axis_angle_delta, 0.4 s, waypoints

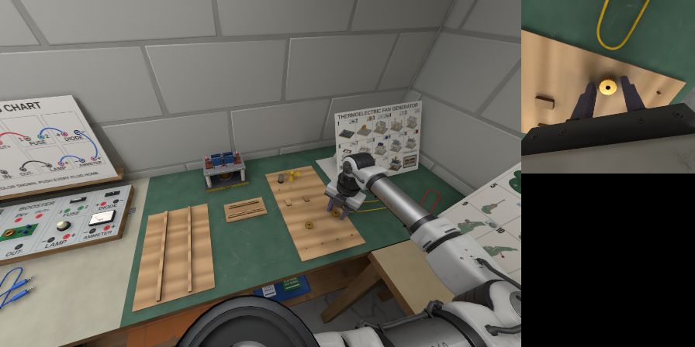R 608 -342 16, 0 0 -100, -79 -61 0, 40. Base. Camera 251 -12 591, 72 -11 -69, -15 -99 0

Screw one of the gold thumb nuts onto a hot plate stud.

position: 0.0 0.0 0.0; gripper: 1.6
